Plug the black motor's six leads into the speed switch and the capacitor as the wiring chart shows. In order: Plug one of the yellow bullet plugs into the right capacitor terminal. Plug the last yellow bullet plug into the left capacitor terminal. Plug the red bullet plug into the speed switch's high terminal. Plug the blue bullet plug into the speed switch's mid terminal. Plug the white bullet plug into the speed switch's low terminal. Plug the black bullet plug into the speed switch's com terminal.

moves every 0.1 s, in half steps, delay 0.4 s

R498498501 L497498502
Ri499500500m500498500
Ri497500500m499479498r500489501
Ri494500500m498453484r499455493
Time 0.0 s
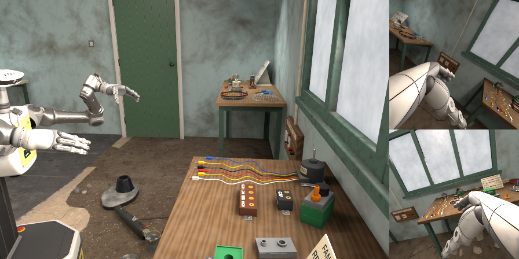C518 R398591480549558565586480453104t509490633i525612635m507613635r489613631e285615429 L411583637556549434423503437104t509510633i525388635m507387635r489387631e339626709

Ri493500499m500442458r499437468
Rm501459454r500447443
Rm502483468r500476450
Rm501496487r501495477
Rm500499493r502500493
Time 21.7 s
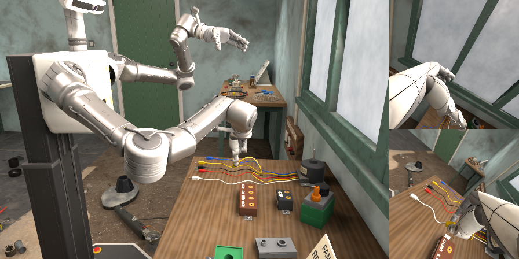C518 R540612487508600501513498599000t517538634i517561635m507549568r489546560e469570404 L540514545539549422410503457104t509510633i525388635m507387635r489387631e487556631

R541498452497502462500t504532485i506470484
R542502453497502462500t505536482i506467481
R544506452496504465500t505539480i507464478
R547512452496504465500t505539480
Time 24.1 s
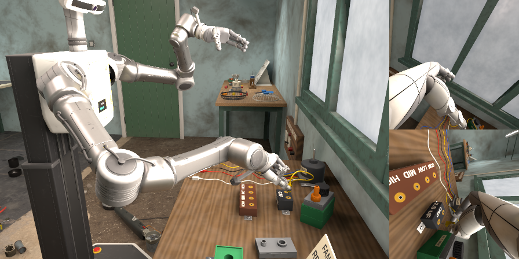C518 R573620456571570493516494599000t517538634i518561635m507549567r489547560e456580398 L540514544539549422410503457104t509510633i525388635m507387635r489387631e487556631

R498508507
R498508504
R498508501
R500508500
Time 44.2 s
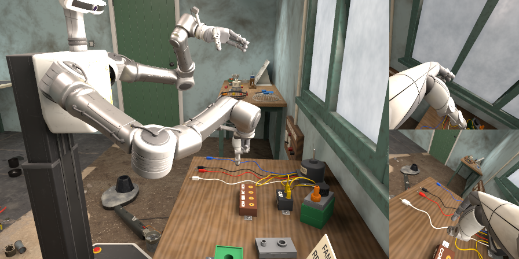C518 R537614499485599505517498599007t516534634i516567636m507547580r489544571e477570414 L540514545539549422410503457104t509510633i525388635m507387635r489387631e487556631

R469514548505498536500
R470520547505498536500
R472526549504500535500
R470534547504500532500
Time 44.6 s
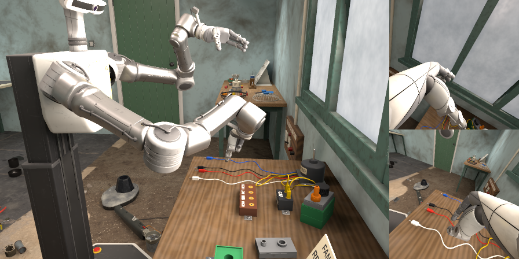C518 R530616509462592508517499599007t516534634i516567636m507547580r489544571e482572424 L540514545539549422410503457104t509510633i525388635m507387635r489387631e487556631

R474540539504500525500
R482542529504500515500
R488534514502500506500
R494524505
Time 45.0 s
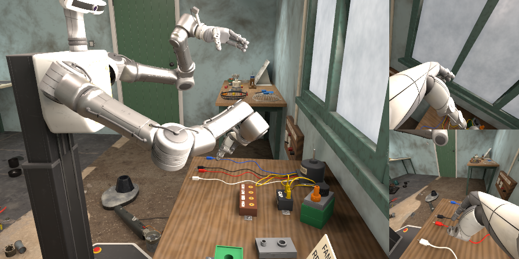C518 R523620520438578510516500599007t516534634i516567636m507547580r489544571e485578436 L540514545539549422410503457104t509510633i525388635m507387635r489387631e487556631

R497512500
hold
hold
hold
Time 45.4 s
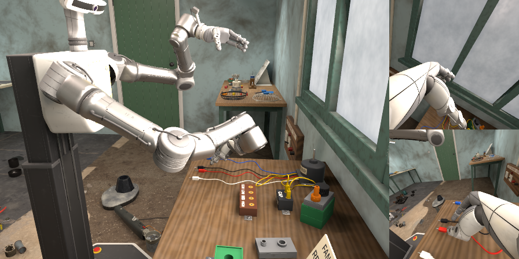C518 R519629525430571511516500599007t516534634i516567636m507547580r489544571e484582442 L540514545539549422410503457104t509510633i525388635m507387635r489387631e487556631

hold
hold
R498498497
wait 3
R486500501
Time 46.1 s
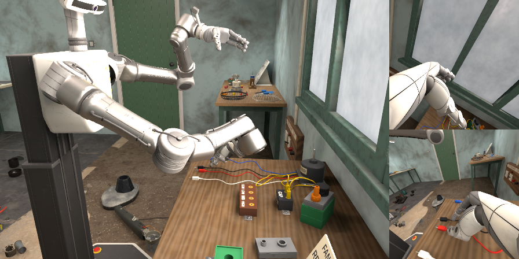C518 R519630525430571511516500599007t516534634i516567636m507547580r489544571e484582442 L540514545539549422410503457104t509510633i525388635m507387635r489387631e487556631

R474504502
R462514503
R456524505e484518485
R465526504
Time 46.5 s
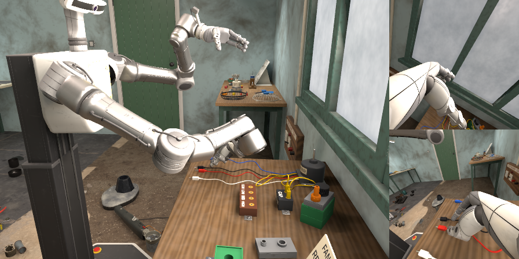C518 R518630525430571511516500599007t516534634i516567636m507547580r489544571e483583441 L540514545539549422410503457104t509510633i525388635m507387635r489387631e487556631

R480524503
R491518502
R494512499
R496508498
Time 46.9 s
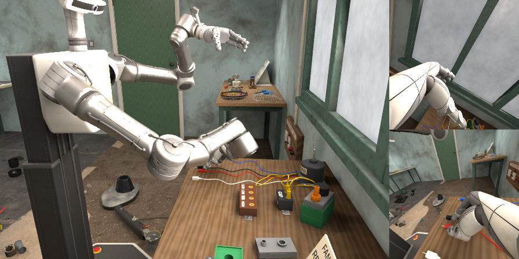C518 R510635526430571511516500599007t516534634i516567636m507547580r489544571e480587438 L540514545539549422410503457104t509510633i525388635m507387635r489387631e487556631

R497504500
hold
Rt500499500
hold
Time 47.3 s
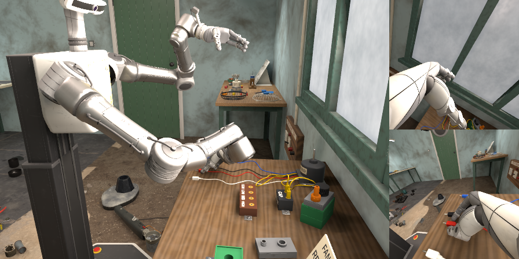C518 R510638526430571511516500599007t516534634i516567636m507547580r489544571e479588438 L540514545539549422410503457104t509510633i525388635m507387635r489387631e487556631

hold
R497500500t501503500i501495499
R496500501t501504500i501493499
Ri501494500
Rt500504500i500496500
Rt501506498i501494498
Rt502522492i504479491m500500497r500500498
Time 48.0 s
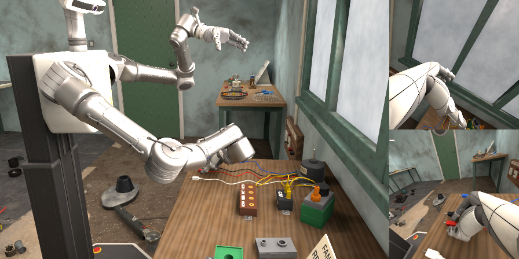C518 R510638527430571511516500599004t516535634i517563635m507547580r489544571e479588438 L540514545539549422410503457104t509510633i525388635m507387635r489387631e487556631

Rt504535483i507467481r500500497
R497498500t504536483i506466480m500500496r500500497
R497492500t503527489i503473486m500500497r500500497
R499484498t502519493i503481492m500500497r500500497
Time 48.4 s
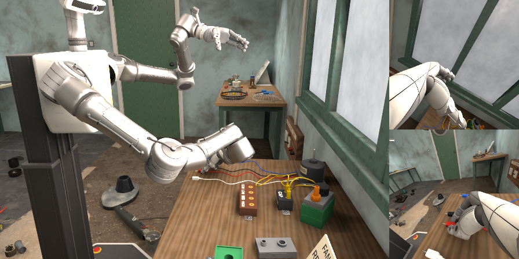C518 R509638527430571511516500599000t516537634i519560635m507547580r489544571e479588438 L540514545539549422410503457104t509510633i525388635m507387635r489387631e487556631

R501470492499500496500t502517494i503485493m500500497r500500497
R504456482498500491500t501517494m500500497r500501497
R508448467497500482500t502517494i499484493m500500497r500501497
R511444454497500472500t502520492i502479491m500500497r500501497
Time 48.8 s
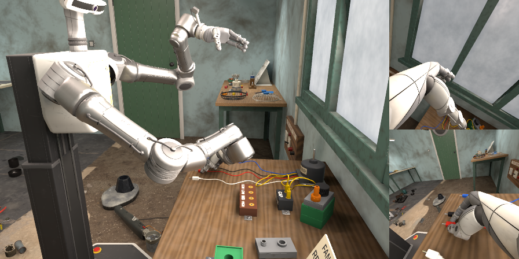C518 R509637527430571511516500599000t516538634i518560635m507547575r489544567e479588438 L540514545539549422410503457104t509510633i525388635m507387635r489387631e487556631

R514450449496502465500t503524490i503476488m500500497r500501497
R514460449496502465500t504528488i504472485m500501497
R513466448495500466500t504531485i505469483r500501499
R513468448495500466500t505535482i507466480r500501499
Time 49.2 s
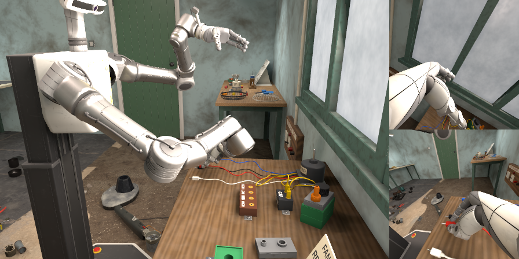C518 R511628522438578510516500599000t517538633i520561635m507547572r489545563e478582428 L540514545539549422410503457104t509510633i525388635m507387635r489387631e487556631

R513472448496500465500t506537481i508465479e478472447
R514476445496500465500t505536481
R514480445495502466500t504530486i506470484m500501499r500501500
R515482444494502465500t504529487i506471485
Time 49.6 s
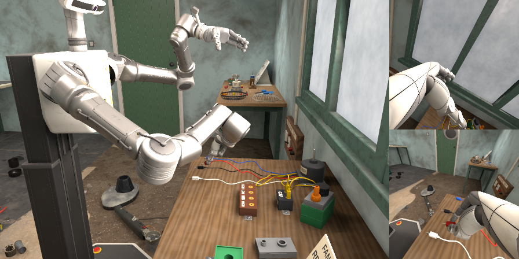C518 R516620510462592507517499599000t517539633i518560635m507548568r489546561e474576415 L540514545539549422410503457104t509510633i525388635m507387635r489387631e487556631

R516482445495500464500t505533484i507467482
R516484445496500465500t504532485i506468483
R515488444495500466500t503524490i505475488m500500499r500500499
R515490444495500466500t502516495i503483493
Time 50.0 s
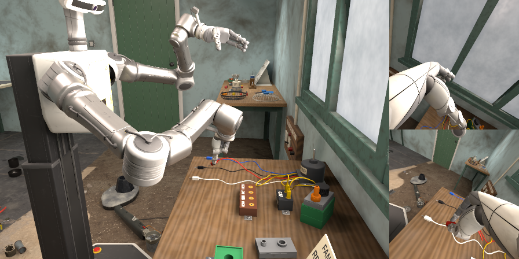C518 R521616498487599504518498598000t517539633i518560635m507549568r489547560e467571403 L540514545539549422410503457104t509510633i525388635m507387635r489387631e487556631

R516492445495502464500t502515495
R518494444495502464500t502518493i503481492
R518498444495500464500t502519493m500500501r500500501
R518500444494500465500t503522491i504478490
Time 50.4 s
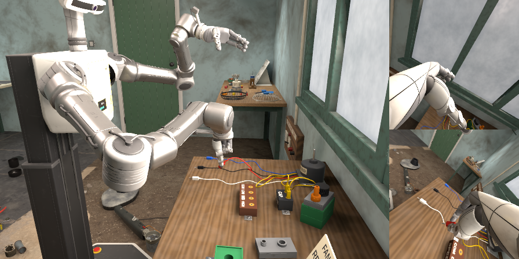C518 R526613485514599501517497599000t517539633i517561635m507549567r489547560e458569393 L540514544539549422410503457104t509510633i525388635m507387635r489387631e487556631

R520504443494502465500t503526489i505474487
R521508444496502465500t503522491i505478489
R521514442495502464500t503526489i504474487
R522518443496500465500t504530487i506471485
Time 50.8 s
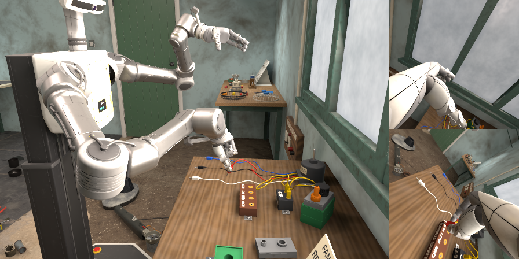C518 R531612472540591497517496599000t517538634i517560635m507549567r489547560e446570386 L540514544539549422410503457104t509510633i525388635m507387635r489387631e487556631

R523528450496500475500t505533484i507468482
R523534458496502485500t505537481i508465479
R517532472498502491500t505534483i507467481
R509524488t503526489i505474487m500500499r500500499
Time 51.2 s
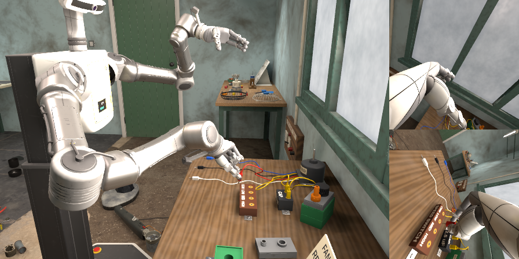C518 R537614460563578494516495599000t517538633i517560635m507549568r489547560e435574382 L540514544539549422410503457104t509510633i525388635m507387635r489387631e487556631

R503514498t502518493i503481492
R500508500t502515495i503484494
Rt502516494
R498500501t502516495i503483493m500499500r500500501
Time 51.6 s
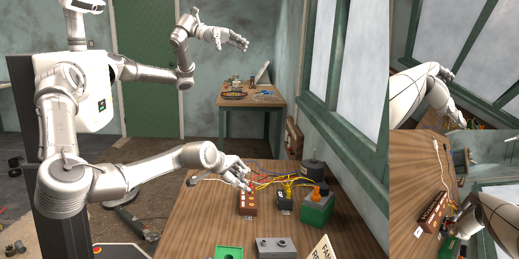C518 R542620451570571492516494599000t517539633i518560635m507549568r489547560e432577382 L540514544539549422410503457104t509510633i525388635m507387635r489387631e487556631

Rt502516495
hold
Rt502517494m500500501
Rt502517494
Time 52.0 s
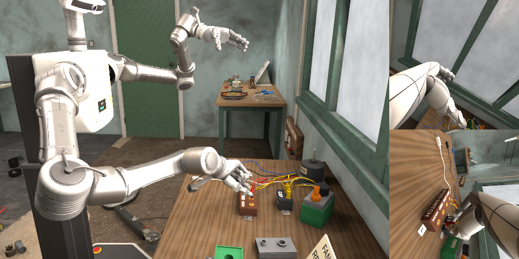C518 R543622451571570492516495599000t517538633i519561635m507549567r489547559e432578383 L540514544539549422410503457104t509510633i525388635m507387635r489387631e487556631

R497498502t502517494
R498498504t502516494
Rt502516494
Rt502516494
Rt502516494
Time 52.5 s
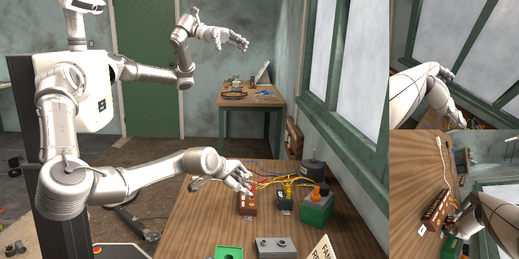C518 R543622451571570492516495599000t517538634i517560635m507549568r489547560e432578383 L540514544539549422410503457104t509510633i525388635m507387635r489387631e487556631

Rt502516494
R497502502t502516494
R496510505t502516494
R498516504t502516494
R500512503t502516495
R501508502t502516495
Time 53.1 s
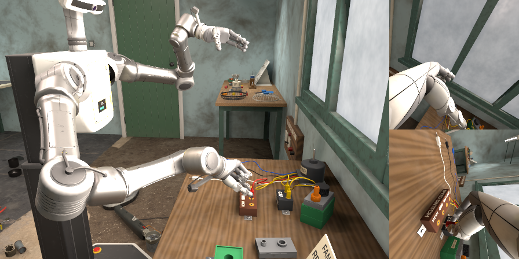C518 R543622451571570492516495598000t517538633i517560635m507549568r489547560e432578383 L540514544539549422410503457104t509510633i525388635m507387635r489387631e487556631

R501506502t502516495
R501504502t502517494
Rt502517494
Rt502521492i504480491
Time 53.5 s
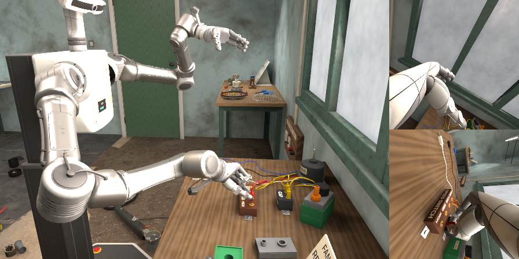C518 R543625452570571492516495599001t516538633i517560635m507549568r489547560e432580384 L540514544539549422410503457104t509510633i525388635m507387635r489387631e487556631

Rt503525490i505476488
Rt503528488i505472486
Rt504532486i504469483
R498500501t505536482i507466480
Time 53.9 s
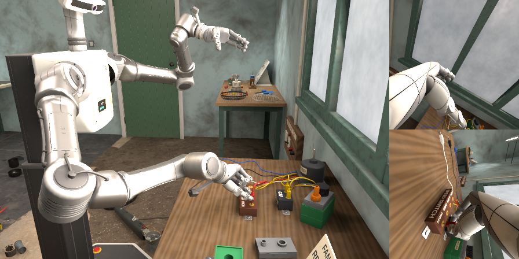C518 R543626452571570492516495599000t517538634i517560635m507549568r489547560e432580384 L540514544539549422410503457104t509510633i525388635m507387635r489387631e487556631

R498502501t505537481i508465479
R498506501t505537481
R497512500t505536482
R497516500t505536482
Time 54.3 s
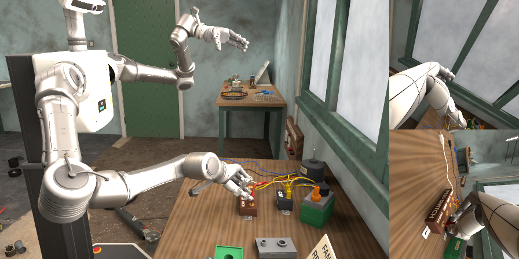C518 R543626452571570492516495599000t517538634i518560634m507549568r489547560e432581384 L540514544539549422410503457104t509510633i525388635m507387635r489387631e487556631

R500516500t505536481
R499516498t505536481
R499518498t505536482
R500520500t505536482
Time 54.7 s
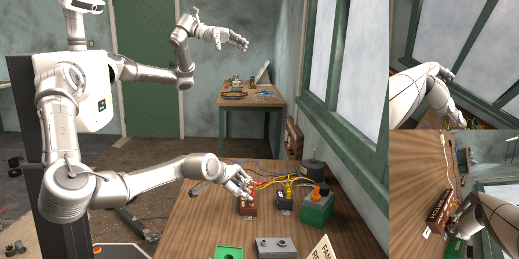C518 R543628452571570492516494599000t517539633i518560634m507549568r489547560e432581385 L540514544539549422410503457104t509510633i525388635m507387635r489387631e487556631

R502520499500500503500t505536482
Rt505537481
Rt505537481
Rt505537481
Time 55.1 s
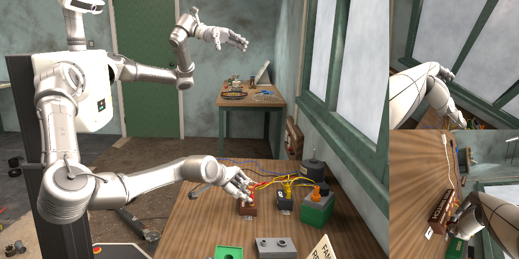C518 R543628452571570492516494599000t517539633i518560635m507549568r489547560e432582385 L540513545539549422410503457104t509510633i525388635m507387635r489387631e487557631

Rt505537481
Rt505537481
R497508500t505537481
R498502501t505537481
R498498501t505536481
R498496501t505537481
Rt505537481
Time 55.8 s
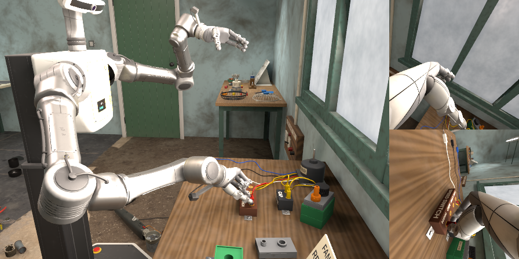C518 R543629452571570492516495599000t517539633i518560635m507549568r489547560e432582385 L540514544539549422410503457104t509510633i525388635m507387635r489387631e487557631

Rt505537481
Rt503530486i506470484m500500499
Rt502523491i504478490m500501498r500500499
Rt501514495i502486494m500501499
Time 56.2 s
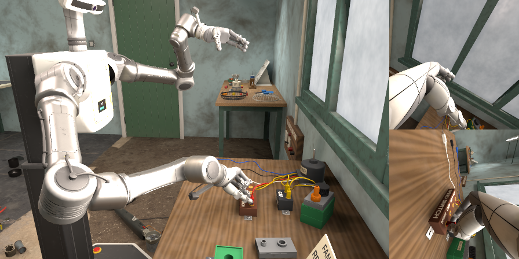C518 R543629452570571492516495599000t517539633i518560635m507549568r489547560e432581385 L540514544539549422410503457104t509510633i525388635m507387635r489387631e487556631

Rt500505498i500495498m500500501
R497500502t500500499i499500500r500500501
Rt500500499r500500501
R498500501t500501500i500500499
R496498501t500501500i500500499
R490494503t500498500i500503500
R479484508t500497500
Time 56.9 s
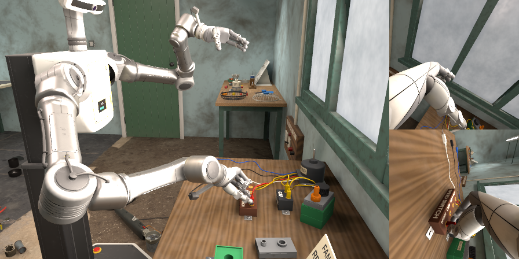C518 R543629452570571492516495599003t516536633i517562635m507549568r489547560e432582385 L540514544539549422410503457104t509510633i525388635m507387635r489387631e487556631

R470474520501500502500
R461464544501500512500i500502500m500498505r500498504
R456458568504500522500t500500501i499502501m500500505r500499505
R466460578506500531500i499502501m500499505r500499506
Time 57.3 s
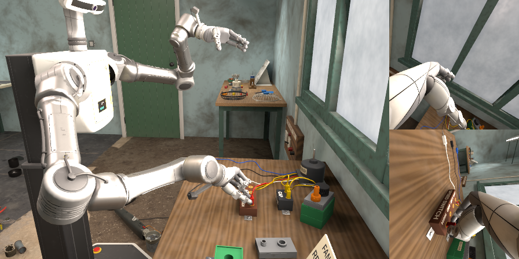C518 R540627453570571492516495599006t516534633i517564635m507549568r489547560e430582384 L540514544539549422410503457104t509510633i525388635m507387635r489387631e487556631

R477470580506500535500r500499506e569490526
R484476579508500537500m500498505
R487480580509500538500i500500499r500498504
R492482579506500538500m500499504
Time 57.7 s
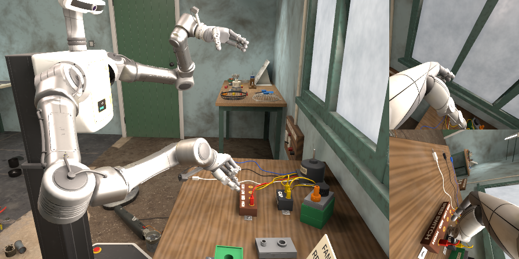C518 R533620465559580494517494598008t516533634i517567636m507548573r489546565e435580385 L540514544539549422410503457104t509510633i525388635m507387635r489387631e487556631

R494484579506500538500i500501500
R496488581508502537500m499501502
R497490582508502537500
R498492581508500537500m500501502
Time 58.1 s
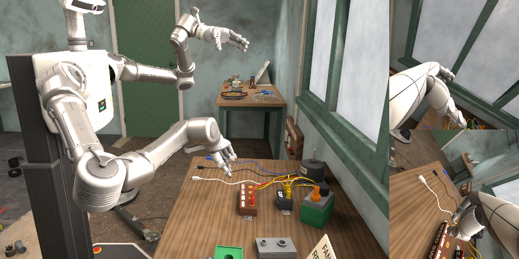C518 R529617485531595499519495598007t516534634i517567635m507546578r489543571e452578393 L540514544539549422410503457104t509510633i525388635m507387635r489387631e487556631

R500494580508500537500
R502496579508502537500
R503498580508502537500
R503502580508502537500
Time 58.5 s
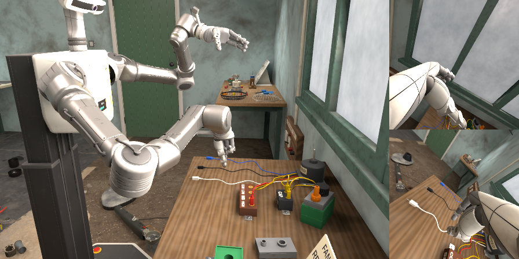C518 R528615501506600503521495598008t516534634i517568636m507547580r489543571e467577406 L540514544539549422410503457104t509510633i525388635m507387635r489387631e487556631

R503504580508500537500
R504506579509500536500
R506510578508502534500
R505514576506502535500
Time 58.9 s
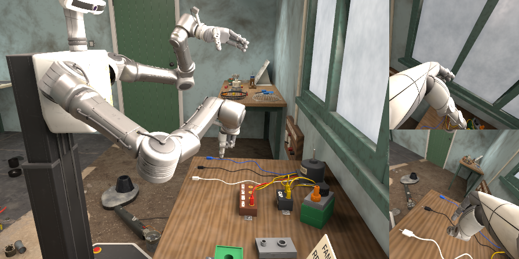C518 R528616519478597509524497597008t516534634i517568636m507547580r489543571e479577423 L540514545539549422410503457104t509510633i525388635m507387635r489387631e487556631

R505518576506502535500
R506524581508502534500
R506532581507502532500
R502538566504502522500
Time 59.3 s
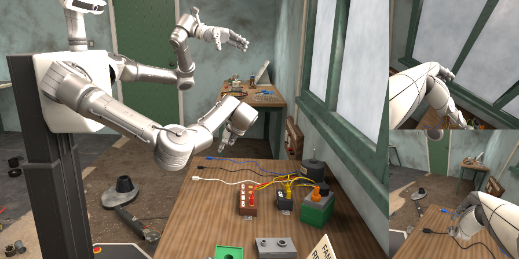C518 R528618537451586514525498597008t516534634i517568636m507547580r489543571e486578443 L540514545539549422410503457104t509510633i525388635m507387635r489387631e487556631

R502538546502502509500
R500532523
R498520507
R498510497
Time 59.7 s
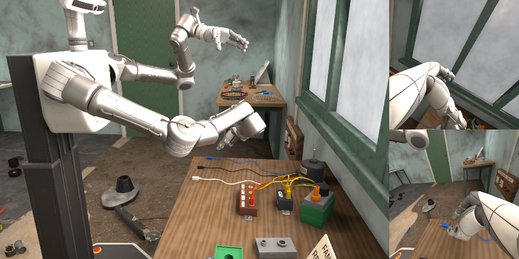C518 R529624554432571518525500597008t516534634i517568636m507547580r489543571e489578468 L540514545539549422410503457104t509510633i525388635m507387635r489387631e487556631

hold
R498498497500500500500
hold
hold
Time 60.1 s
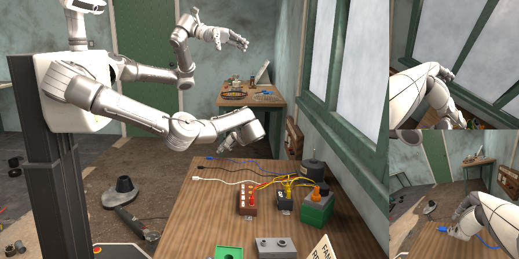C518 R529630557432571519526500597008t516534634i517568636m507547580r489543571e488579474 L540514545539549422410503457104t509510633i525388635m507387635r489387631e487556631

hold
hold
hold
R496496495
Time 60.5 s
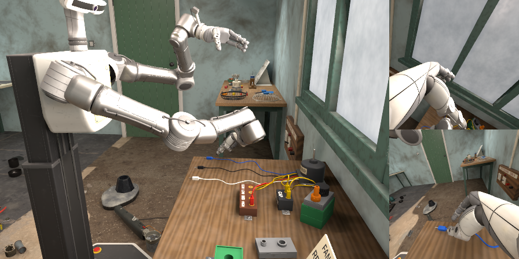C518 R529630557432570519526500597008t516534634i517568636m507547580r489543571e488578474 L540514545539549422410503457104t509510633i525388635m507387635r489387631e487556631

hold
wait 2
R486500501
R474506505500498500500
R462516506500494500500
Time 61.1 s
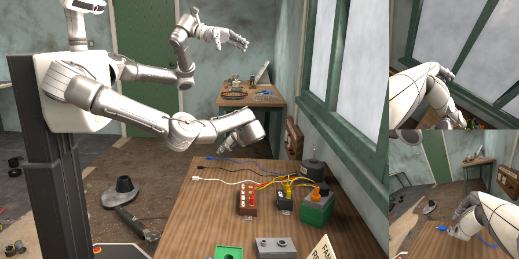C518 R529630557432570519526500597008t516534634i517568636m507547580r489543571e488579474 L540514545539549422410503457104t509510633i525388635m507387635r489387631e487556631

R456524508500492500500
R465526506
R480522503
R490516500
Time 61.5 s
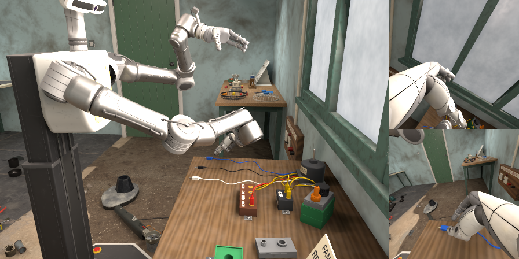C518 R524632558431571517524500597008t516534634i517568636m507547580r489543571e487582472 L540514545539549422410503457104t509510633i525388635m507387635r489387631e487556631

R494512499
R496508498
hold
hold
